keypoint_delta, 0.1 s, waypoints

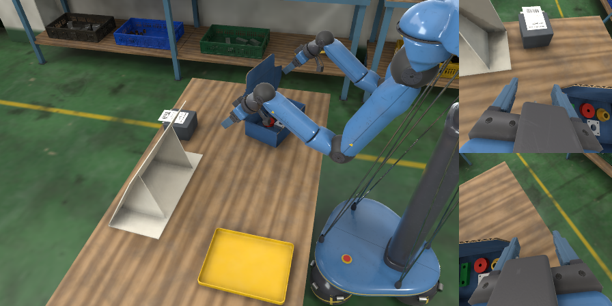R 246 864 1483, -52 76 39, 60 0 80, 69. L -27 865 1109, -52 76 39, 60 0 80, 70. Base. Camera 1027, -3 69 73, 100 4 0

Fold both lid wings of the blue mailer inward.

R486501489502502499501502499 L507501516500501499500501500 B500500500
